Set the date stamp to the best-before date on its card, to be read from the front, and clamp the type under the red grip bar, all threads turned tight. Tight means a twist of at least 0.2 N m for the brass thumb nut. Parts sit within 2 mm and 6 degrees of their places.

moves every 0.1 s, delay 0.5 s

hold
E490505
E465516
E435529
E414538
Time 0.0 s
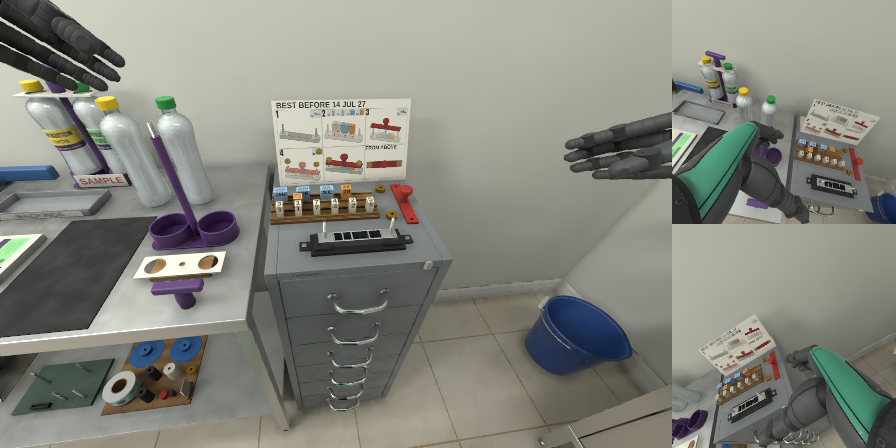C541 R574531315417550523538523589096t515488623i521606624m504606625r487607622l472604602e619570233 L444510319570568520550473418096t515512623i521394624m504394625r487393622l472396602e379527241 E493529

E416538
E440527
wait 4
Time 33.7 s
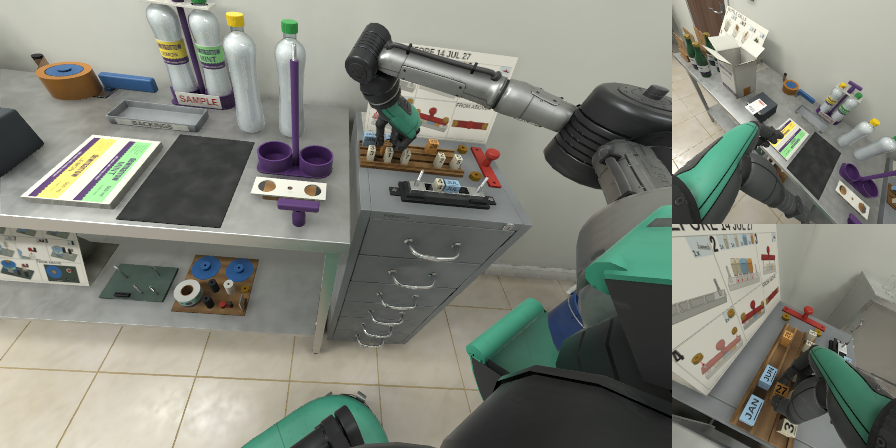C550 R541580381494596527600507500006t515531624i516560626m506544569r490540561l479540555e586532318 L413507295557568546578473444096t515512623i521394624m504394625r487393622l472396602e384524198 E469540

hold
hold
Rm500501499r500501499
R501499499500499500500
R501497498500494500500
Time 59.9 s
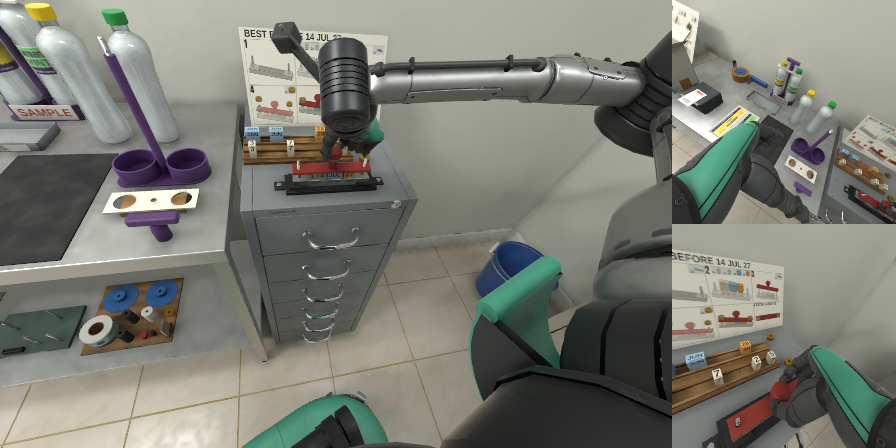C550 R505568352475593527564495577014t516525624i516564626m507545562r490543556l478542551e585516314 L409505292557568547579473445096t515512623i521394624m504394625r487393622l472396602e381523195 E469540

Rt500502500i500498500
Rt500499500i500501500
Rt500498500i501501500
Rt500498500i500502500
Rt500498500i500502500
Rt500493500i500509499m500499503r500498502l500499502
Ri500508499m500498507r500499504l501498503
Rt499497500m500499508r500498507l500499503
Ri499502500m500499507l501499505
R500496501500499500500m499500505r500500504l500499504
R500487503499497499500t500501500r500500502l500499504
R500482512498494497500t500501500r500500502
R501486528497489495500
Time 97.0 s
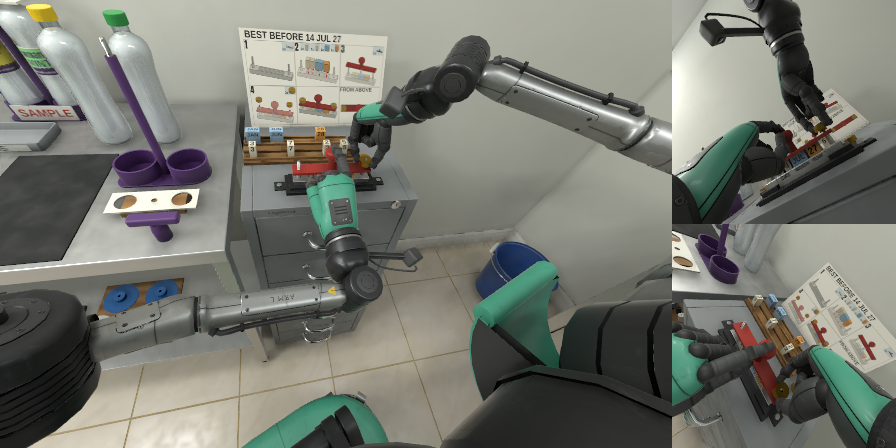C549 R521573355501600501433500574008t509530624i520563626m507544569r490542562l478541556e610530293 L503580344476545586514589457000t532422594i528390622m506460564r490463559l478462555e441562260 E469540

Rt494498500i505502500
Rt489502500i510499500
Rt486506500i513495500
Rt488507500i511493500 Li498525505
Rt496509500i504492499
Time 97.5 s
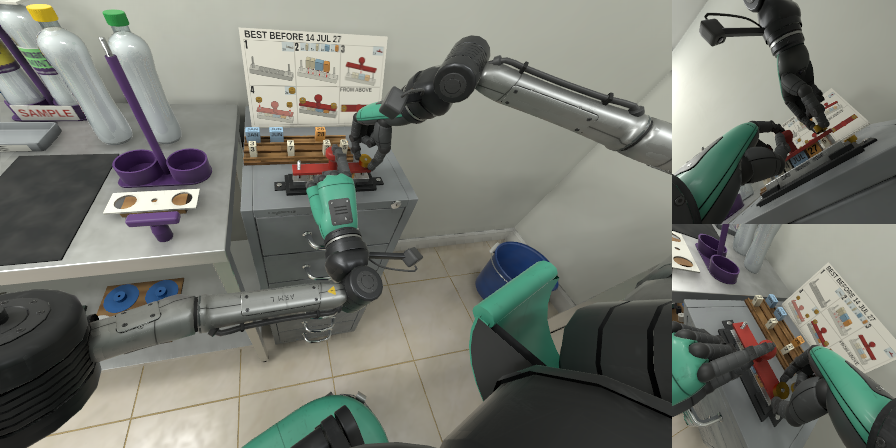C549 R521573354501600501433500574013t515527624i515567625m507544569r490542562l478541556e610530293 L503580344476545586514589457000t532422594i529390621m506460564r490463559l478462555e441562260 E469540

Rt505511499i496489498
Rt511514498i493486496
Rt513509499i494490497
Ri495492497
Rt512509498
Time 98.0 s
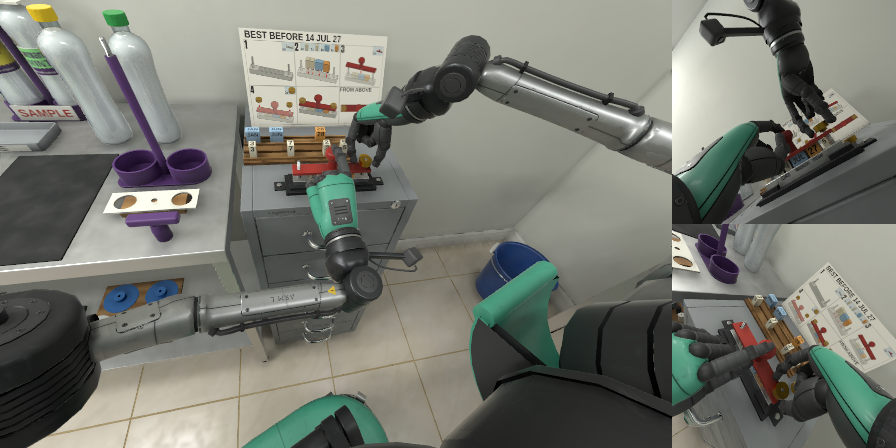C549 R521573354501600501433500574006t499532624i530562626m507544569r490542562l478541556e610530293 L503580344476545586514589457000t532422594i529390621m506460564r490463559l478462555e441562260 E469540

Rt512511497i495491496
Rt512512497i495491496
Rt512512496i494490496
Rt512513495
Rt510514495i495488496 Li497525506
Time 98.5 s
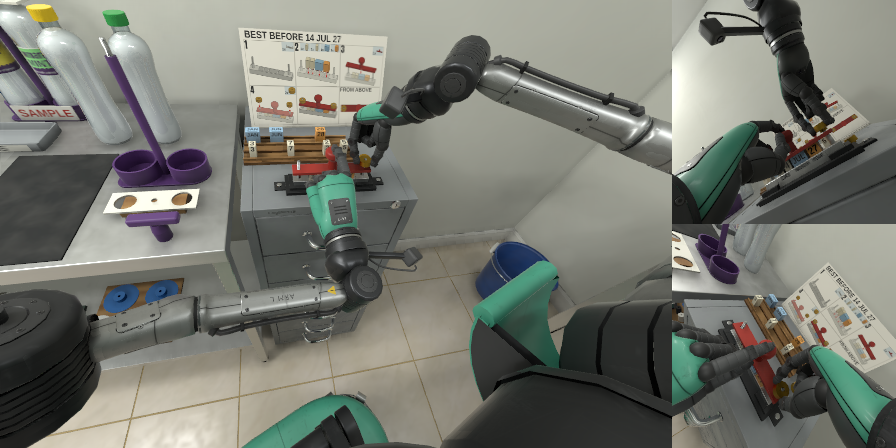C549 R521573354501600501433500574003t503533625i526559625m507544569r490542562l478541556e610530293 L503580344476545586514589457000t532422594i529390621m506460564r490463559l478462555e441562260 E469540

Rt508515495
Rt501500500i497502500
Rt499497500i499504500
Rt498495499i500505499 Li497525505
Rt496497499i503503499
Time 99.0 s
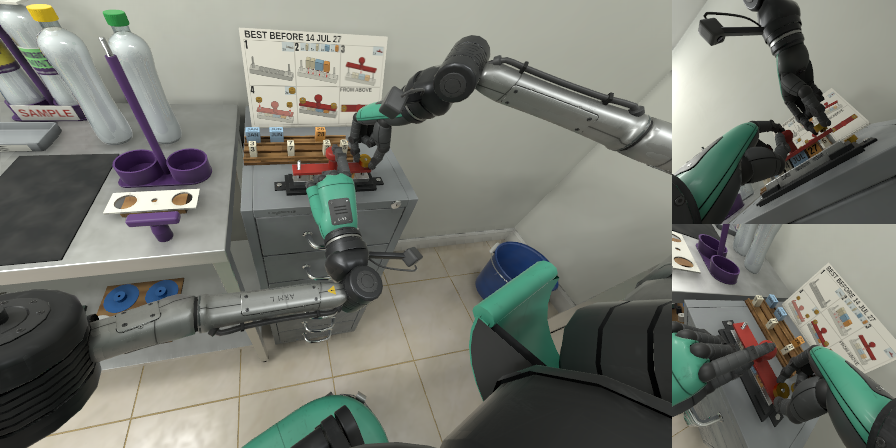C549 R521573354501600501433500574008t514530624i518563626m507544569r490542562l478541556e610530293 L503580344476545586514589457000t532422594i529390621m506460564r490463559l478462555e441562260 E469540

Rt491500500i508500500
Rt486504500i512496500
Rt486507500i512493500
Rt493508500i507493500
Rt502510500i499491499
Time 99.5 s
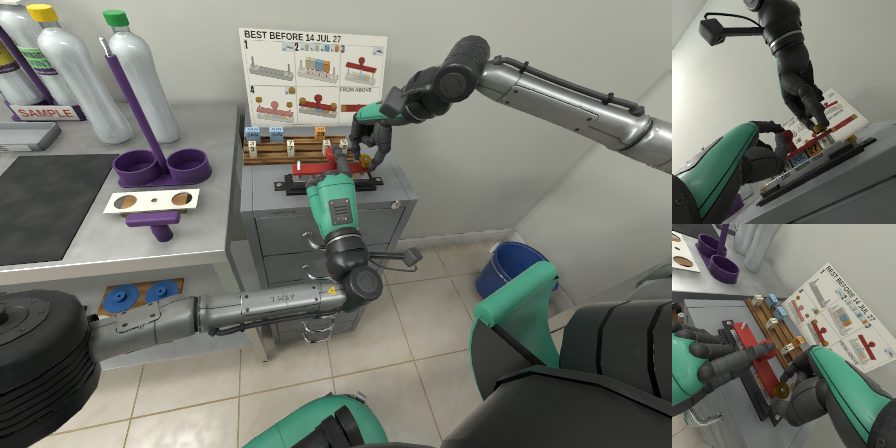C549 R521573355501600501433500574014t514526624i516568625m507544569r490542562l478541556e610530293 L503580344476545586514589457000t532422594i529390622m506460564r490463559l478462555e441562260 E469540

Rt509513499i494487497
Rt511514498i493487496
Rt512509499i495491497
Rt512509499i495492497 Li497525504
Rt513509497i495492496
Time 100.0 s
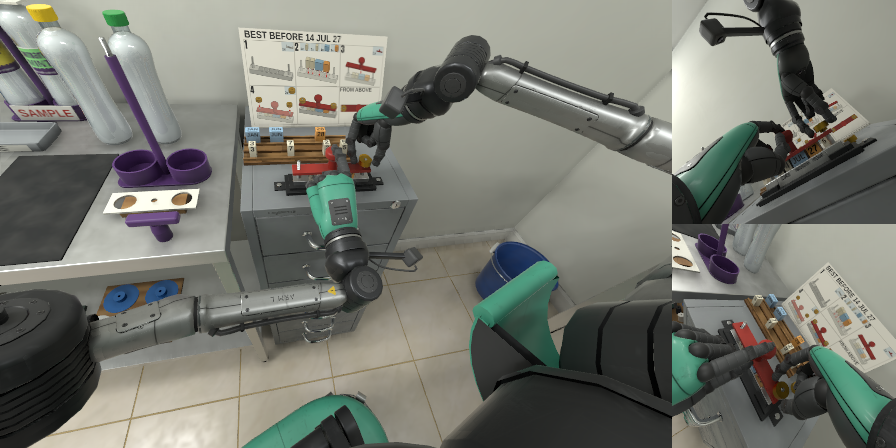C549 R521573355501600501433500574004t499533624i530561625m507544569r490542562l478541556e610530293 L503580344476545586514589457000t532422594i529390622m506460564r490463559l478462555e441562260 E469540

Rt513511497i495491496
Rt513512496i495490496
Rt512513496i495489496
Rt511514495i495488495 Li498525505
Rt510515495
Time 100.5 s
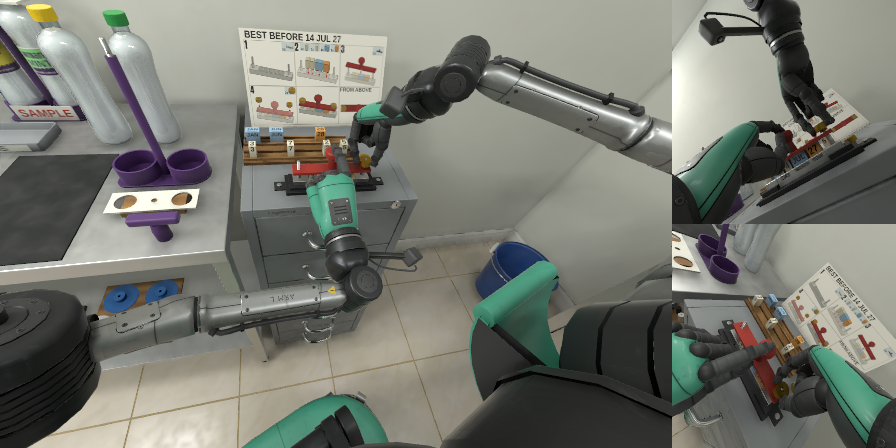C549 R521573354501600501433500574003t503533625i526559626m507544569r490542562l478541556e610530293 L503580344476545586514589457000t532422594i529390621m506460564r490463559l478462555e441562260 E469540

Ri498487496
Rt501499499i498502500
Rt500496499i499505500
Rt498496500i501505500
Rt493498500i506502500
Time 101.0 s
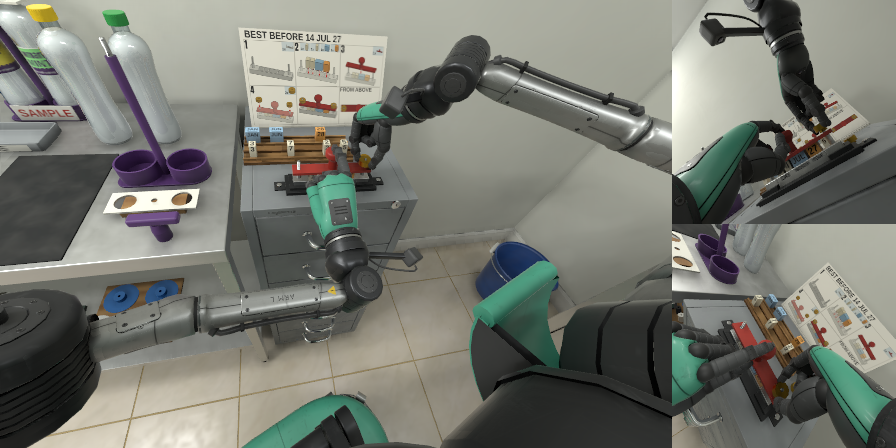C549 R521573355501600501433500574008t512530625i518563626m507544569r490542562l478541556e610530293 L503580344476545586514589457000t532422594i529390621m506460564r490463559l478462555e441562260 E469540

Rt488502500i511498500
Rt486506500i513494500
Rt490508500i509492500
Rt499509500i503491499
Rt507512499i496488497 Li497524506
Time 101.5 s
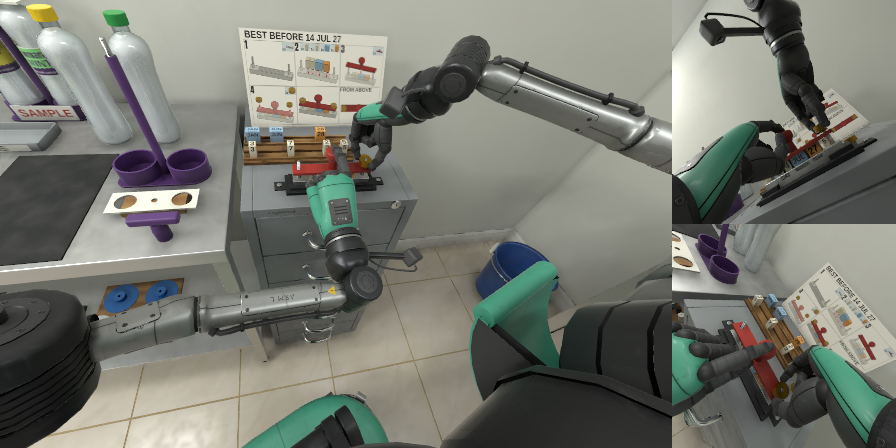C549 R521573354501600501433500574015t514526624i516568626m507544569r490542562l478541556e610530293 L503580344476545586514589457000t532422594i529390621m506460564r490463559l478462555e441562260 E469540

Rt511513498i493487496
Rt512509499i494491497
Rt512508499
Rt512508498i495491496
Rt512510497i495491496 Li498524505
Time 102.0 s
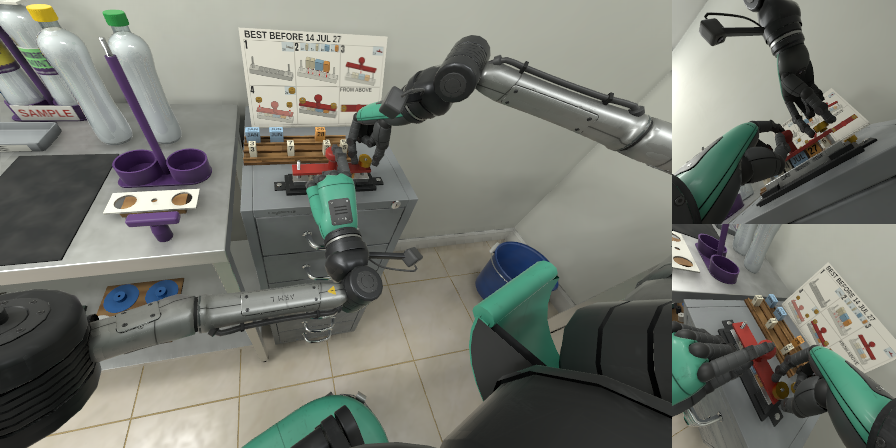C549 R521573354501600501433500574001t500535624i529559625m507544569r490542562l478541556e610530293 L503580344476545586514589457000t532422594i529390621m506460564r490463559l478462555e441562260 E469540

Rt512511497i494491496
Rt513512496
Ri495489496
Rt511514495i496487495
Rt510515495
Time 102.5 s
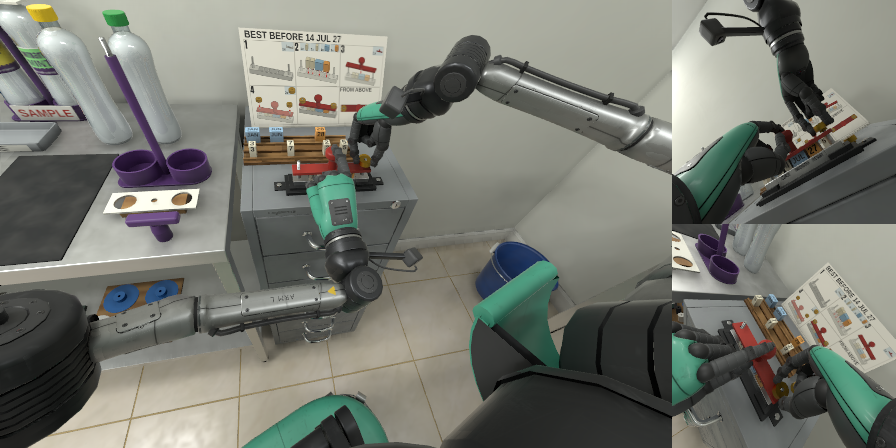C549 R521573355501600501433500574003t504533624i525559625m507544569r490542562l478541556e610530293 L503580344476545586514589457000t532422594i529390621m506460564r490463559l478462555e441562260 E469540

Rt504500500i498501500
Rt502497500i499504500
Rt501496500i500504500
Rt496497499i503502499 Li498524504
R500501501t490500500i509499500
